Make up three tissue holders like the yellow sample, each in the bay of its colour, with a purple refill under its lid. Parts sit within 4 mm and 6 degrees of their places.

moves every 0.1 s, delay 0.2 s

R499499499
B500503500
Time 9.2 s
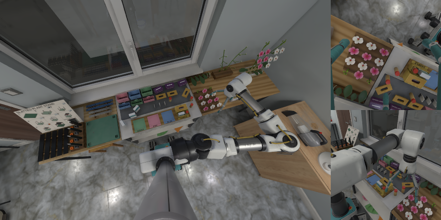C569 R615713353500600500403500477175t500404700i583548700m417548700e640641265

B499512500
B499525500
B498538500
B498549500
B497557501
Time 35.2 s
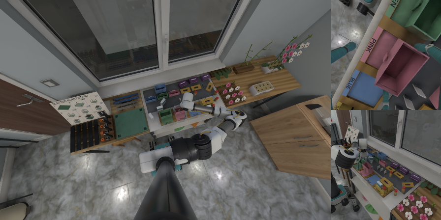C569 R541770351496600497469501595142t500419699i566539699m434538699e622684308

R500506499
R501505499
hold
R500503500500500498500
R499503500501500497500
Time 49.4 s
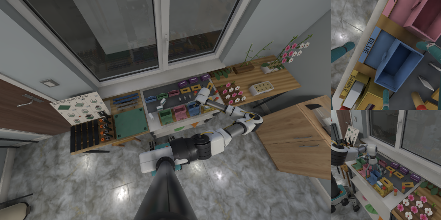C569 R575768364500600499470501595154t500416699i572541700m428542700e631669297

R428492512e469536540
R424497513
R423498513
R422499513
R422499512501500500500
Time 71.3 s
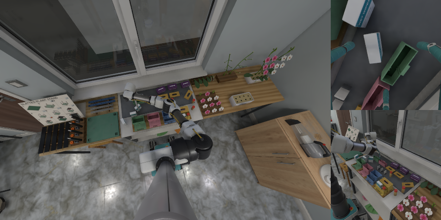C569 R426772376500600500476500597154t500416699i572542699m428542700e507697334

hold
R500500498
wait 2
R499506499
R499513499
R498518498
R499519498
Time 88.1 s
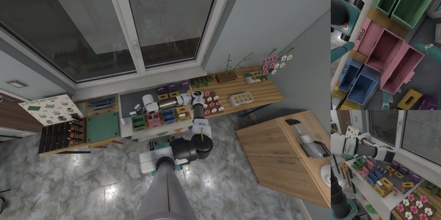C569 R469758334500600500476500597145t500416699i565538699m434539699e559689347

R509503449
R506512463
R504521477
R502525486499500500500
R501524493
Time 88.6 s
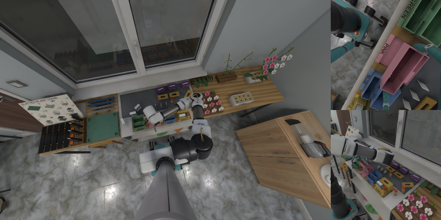C569 R473759315500600500476500597145t500416699i565538699m434539699e559695344

R500520496
R499513498
hold
hold
hold
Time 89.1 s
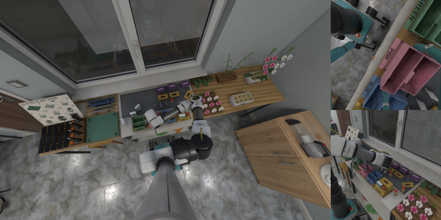C569 R473767313500600499476501597145t500416699i565538699m434539699e560699342

hold
hold
R499501501
R499502502
R499504504501501500500
R499504504
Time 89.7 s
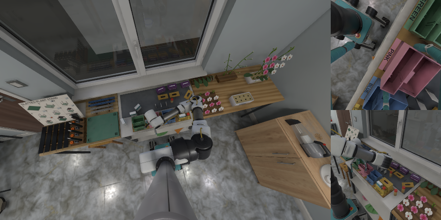C569 R473768314500600499476501597145t500416699i565538699m434539699e560699342

R499505502
R499506501
R499507500
R499507499
R500507499e501500499
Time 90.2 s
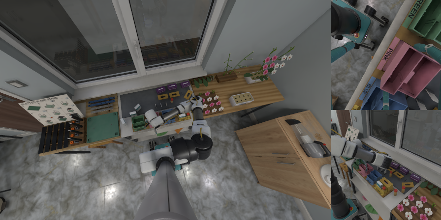C569 R473770315500600500477500597145t500416699i565538699m434539699e560700342

R500507499
R500507499
R499507499
R499507499
R499507499
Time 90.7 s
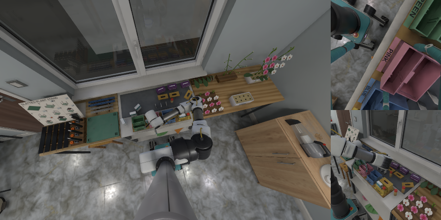C569 R473773315500600500477500597145t500416699i565538699m434539699e560700341

R499507499
R499508499
R499507499
R499507499
R499506499
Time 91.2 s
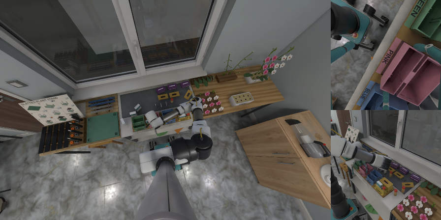C569 R473776315500600500477500597145t500416699i565538699m433539699e560702340

R500507499
R500507500
R500506500
R499505499
R499503499
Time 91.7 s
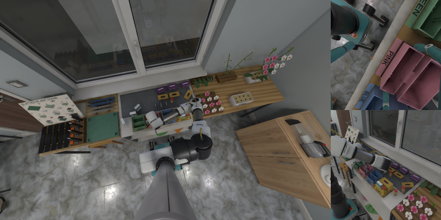C569 R473779315500600500477500597145t500416699i565538699m433539699e561703340

R499503499
R499503499
R499504499
R499505499
hold
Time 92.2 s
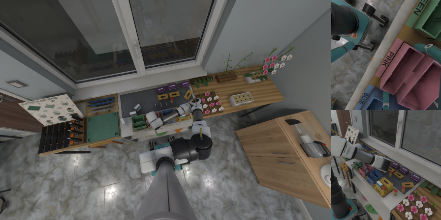C569 R473781315500600500477500597145t500416699i565538699m433539699e561704339

hold
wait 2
Ri505503500m495503500
hold
Ri506504500
Ri506503500m497502500
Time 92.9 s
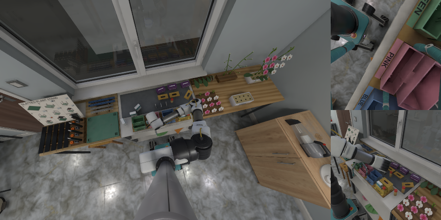C569 R473782315500600500477500597151t500416699i569540699m430541699e561704339

Ri503501500m499500500
Ri501500500
Ri498499500
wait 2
R500493499
R500487499
R499479499
R499476499
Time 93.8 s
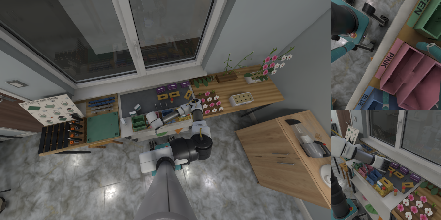C569 R473781315500600500477500597154t500416699i571541699m428542699e561704339

R499478499e499488507
R499483499
hold
hold
hold
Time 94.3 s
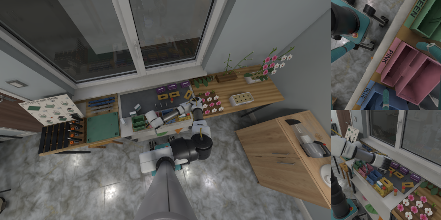C569 R473773315500600500477500597154t500416699i571541699m428542699e560700341

hold
hold
R501490503t500505500i495497500m505497500
R504482510
R511476526t500505500m505497500
R518477541t500505500i497498500m503498500
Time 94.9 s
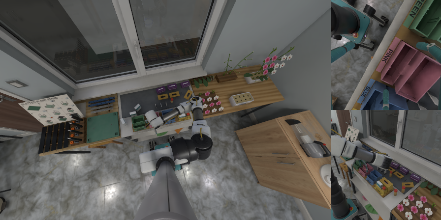C569 R473771316500600500477500597145t500420700i568539699m432539699e561699342

R525482555t500506501i492495502m508495502
R529488564t500502500i499499500m501499500
R531492568
R531494570e535475499
R531495571m499501500e530476499
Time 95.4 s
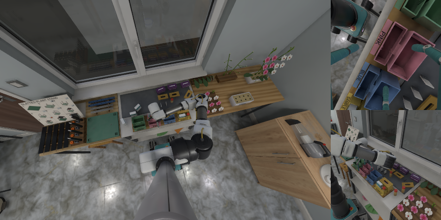C569 R482765336500600500477500597135t500425700i564537700m436537700e573690343

R531496571
R532496571
R532496570
R532495571
R531495570
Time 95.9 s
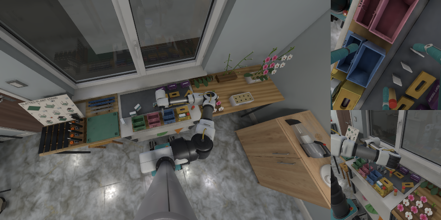C569 R492764360500600499477501597138t500424700i565537699m435538699e582682343

R532496570e503487503
R532496571e499488504
R532496571e495488506
R531496571501499500500
R531496570
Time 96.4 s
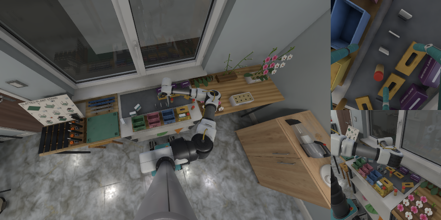C569 R505763390500600499477501597138t500424700i565537699m435538700e583678343

R531496569
R530499566
R528501561
R522506548
R515508534
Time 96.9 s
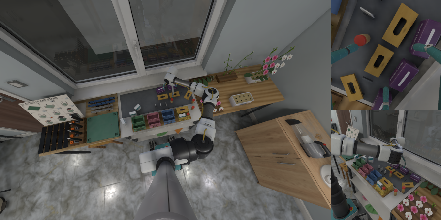C569 R515762414500600499476501597138t500424700i565537699m435538700e575676347

R509507519
hold
hold
hold
hold
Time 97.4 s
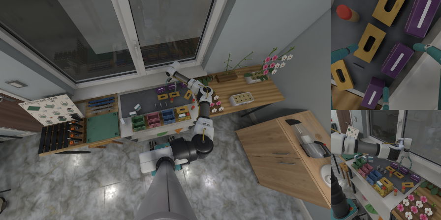C569 R521765425500600499476500597138t500424700i565537699m435538700e569676348

hold
R499506499
R499513499
R498521499
R498525499e488509500
R499524499
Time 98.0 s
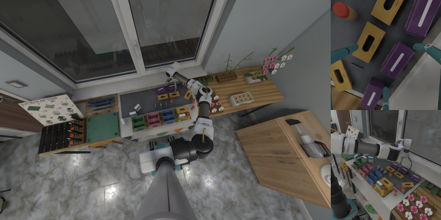C569 R520769426500600500476500597138t500424700i565537699m435538700e568678348

R499521499
R499516499
R500512499
R500507499
hold
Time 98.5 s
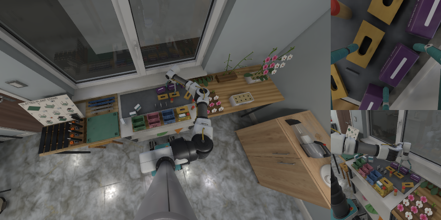C569 R520777426500600500476500597138t500424700i565537699m435538700e565681348

hold
R499499498
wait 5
R499498498
hold
hold
hold
Ri493496501m507496501
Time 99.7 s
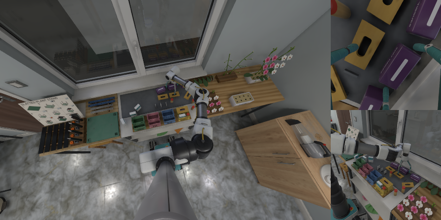C569 R520778426500600500476500597138t500424700i565537699m435538700e565682348

hold
hold
Ri496498500m503498500
Ri495498500m504498500
Ri495498500
Ri494498500m505499500
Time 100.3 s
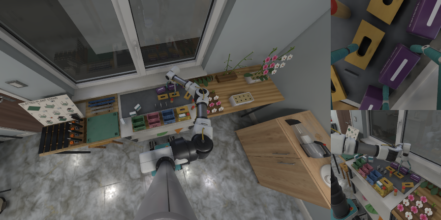C569 R520778426500600500476500597127t500424700i558533700m441533700e565682348

Ri493499500m506499500
Ri492499500m507500500
Ri491499500m508500500
Rm509500500
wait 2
R499489498
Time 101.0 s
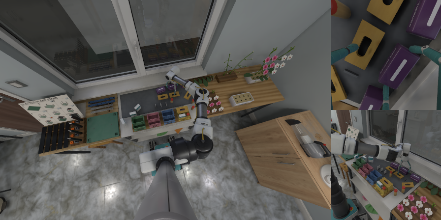C569 R520778426500600500476500597126t500424700i557533700m442534700e565682348

R498478497
R495463494
R490452487
R479450476
R469454464e517484500
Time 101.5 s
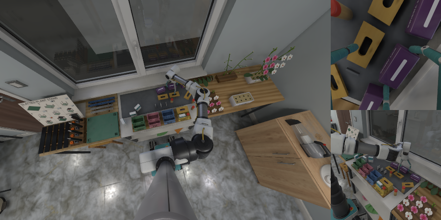C569 R519770425500600500476500597125t500424700i556533700m443534700e568678348

R460465454500501499500e513488499
R454478447e507495499
R450487443e502500499
R449493441e497504500
R449495441e493505501
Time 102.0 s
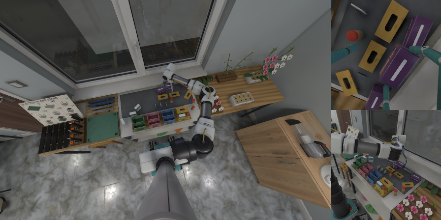C569 R507758411501600501477499597125t500424700i556533700m443534700e573674348

R449496441
R449497441
R448497441500500500500
R448497441
R448497441e473508504
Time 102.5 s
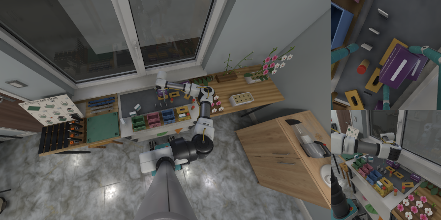C569 R488756389501600501477500597125t500424700i556533700m443534700e569677348

R449497441e470507504
R449497442
R449497442
R449497441
R448497441500501500500
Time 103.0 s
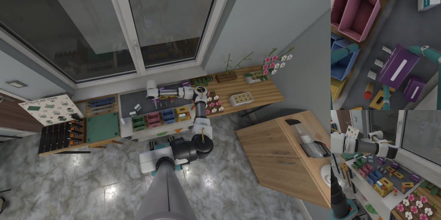C569 R468756365501600501477499597125t500424700i556533700m443534700e557680350

R449497441
R449497441e451507497
R449497442
R448497442
R449498442
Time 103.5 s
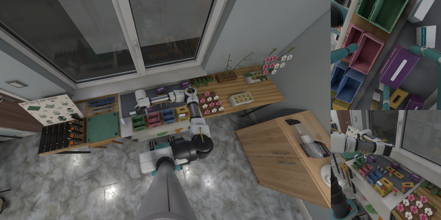C569 R449755344501600501478499598125t500424700i556533700m443534700e539684349

R452499445
R458501451
R469506464
R481510477
R490509489
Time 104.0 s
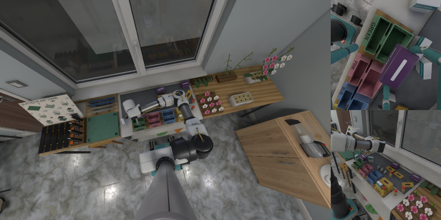C569 R433756324502600501478499598125t500424700i556533700m443534700e521687345

hold
hold
hold
R500500498501500500500
hold
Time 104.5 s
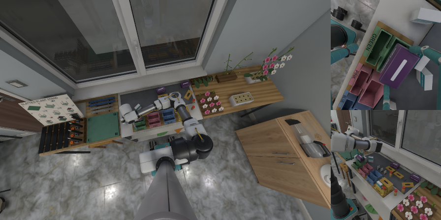C569 R430758322501600501478499598125t500424700i556533700m443534700e518688343

hold
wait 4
R499500500
hold
hold
hold
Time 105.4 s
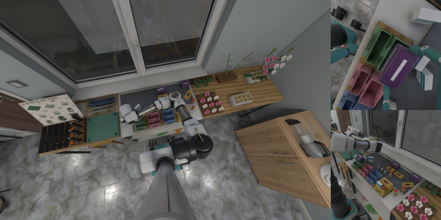C569 R430758322501600502478499598125t500424700i556533700m443534700e518689343

hold
R499503497501501499500
R499508496501501498500
R499515495e494503497
R499520496
R500523497
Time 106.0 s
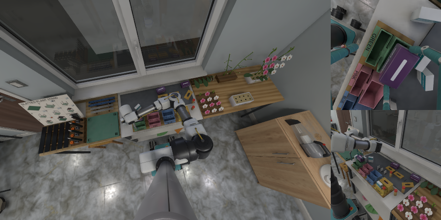C569 R430760321503600502479498598125t500424700i556533700m443534700e517689343

R500524498
R500521498
R500517499
hold
R500505499
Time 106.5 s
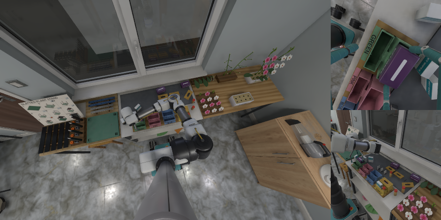C569 R431769321503600502479498598125t500424700i556533700m443534700e517692341

hold
hold
hold
Ri506504500m495503500
Ri508504499m493504499
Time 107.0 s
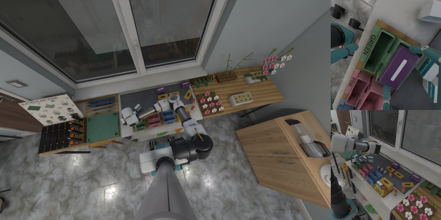C569 R431770321503600502479498598125t500424700i556533700m443534700e518693341

Ri508504499m492504499
Ri506503500
Ri502501500m498500500
Rm500499501
Ri498499500
hold
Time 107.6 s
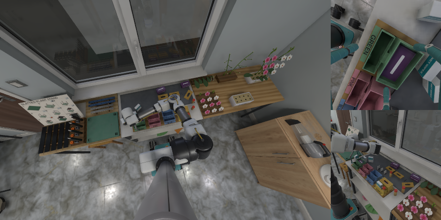C569 R431770321503600502479498598136t500424700i564537699m436538700e518693341

hold
R502492503
R506486509
R515484525500499500500
R525488540500498500500
R534492554499496500500
R539496561499495500500e546485516
R541497565499495500500e547485514
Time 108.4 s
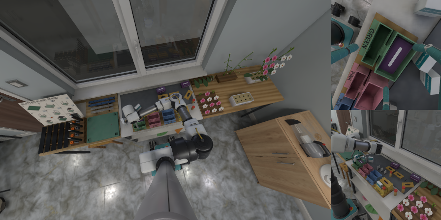C569 R437766331503600502477498597136t500424700i564537699m436537700e525690345

R543498566500495500500e545484512
R542498567500495500500e543485509
R543499567500495500500e540486507
R542499566500495500500e537487505
R542499567500495501500e533488504
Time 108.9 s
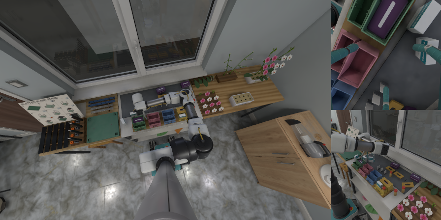C569 R451766354502600501471499596136t500424700i564537699m436537700e542684349

R542498566500495501500
R543499566500495501500
R543499566500495500500
R543499566500495500500
R542498567500495500500
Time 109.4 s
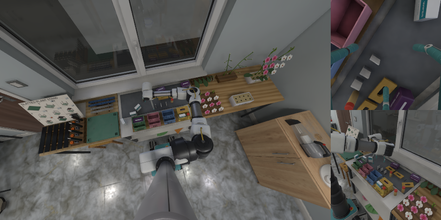C569 R468766382501600500464500593136t500424700i564537699m436537700e553680350

R542499566500495500500
R541501563500495500500e499492503
R538504558500495500500
R530507546500496500500
R521509533501497501500
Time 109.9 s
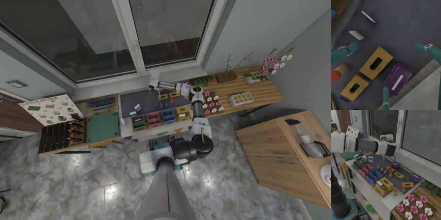C569 R483766406501600499458501591136t500424700i564537699m436537700e554677351

R512508519501498500500
hold
hold
hold
hold
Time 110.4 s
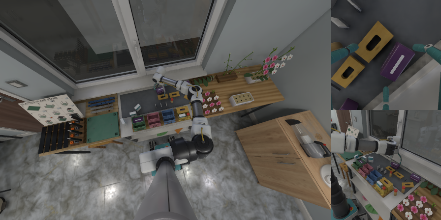C569 R488769415500600500456501590136t500424700i564537699m436537700e552678351

hold
R500506498
R500513498
R500519498
R500519499
R500517498
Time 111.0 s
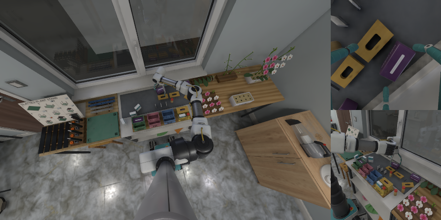C569 R489772415501600500456500590136t500424700i564537699m436537700e551679350

R500513499
R499508499
hold
hold
hold
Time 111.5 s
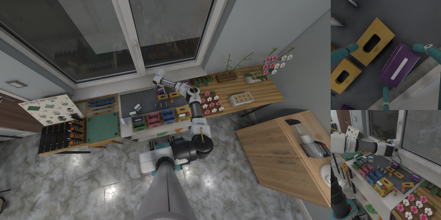C569 R489777415501600500456500590136t500424700i564537699m436537700e550682350

hold
Ri493496501m506496501
hold
Ri494496501
Ri496497500m503498500
Ri495497500
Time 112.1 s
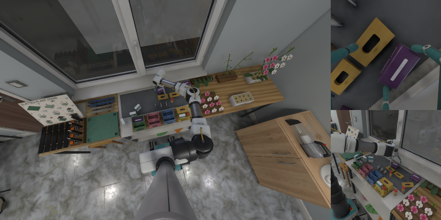C569 R489778415501600500456500590129t500424700i559534700m440534701e549682350

Ri494498500m504499500
Ri493499500m505500500
Ri491499500m506501500
Ri491500500m507501500
Ri491500500m508500500
